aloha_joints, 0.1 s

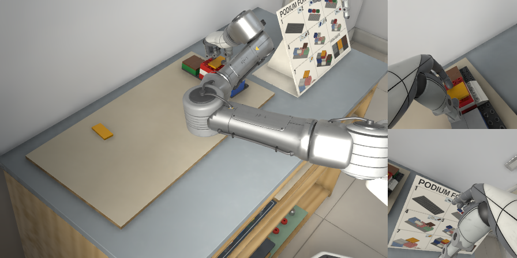R joints 83 60 -41 101 -109 99 -128, 610 -177 299, 0 0 -100, 100 0 0, 104, tips 9 -10 133, 25 112 135, 7 113 135, -11 113 131. L joints 68 44 -60 101 43 -84 87, 749 127 96, 6 -15 -99, -96 -28 -1, 13, tips 16 -30 122, 18 -71 124, 7 -49 68, -11 -46 60. Torso joints 580. Base. Camera -295 985 979, 60 -45 -66, -54 -84 9
[1.179, 0.766, -1.053, 1.766, 0.745, -1.459, 1.525, 0.13, 0.016, -0.030, 0.122, 0.018, -0.071, 0.124, 0.007, -0.049, 0.068, -0.011, -0.046, 0.060, 1.445, 1.055, -0.708, 1.771, -1.900, 1.733, -2.229, 1.00, 0.009, -0.010, 0.133, 0.025, 0.112, 0.135, 0.007, 0.113, 0.135, -0.011, 0.113, 0.131, 0.580, 0.000, 0.000, 0.000]

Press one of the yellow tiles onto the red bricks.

[1.193, 0.751, -1.073, 1.742, 0.753, -1.477, 1.498, 0.00, 0.016, -0.039, 0.120, 0.019, -0.064, 0.121, 0.007, -0.049, 0.068, -0.011, -0.046, 0.060, 1.445, 1.055, -0.708, 1.771, -1.900, 1.733, -2.230, 1.00, 0.009, -0.010, 0.133, 0.025, 0.112, 0.135, 0.007, 0.113, 0.135, -0.011, 0.113, 0.131, 0.580, 0.000, 0.000, 0.000]
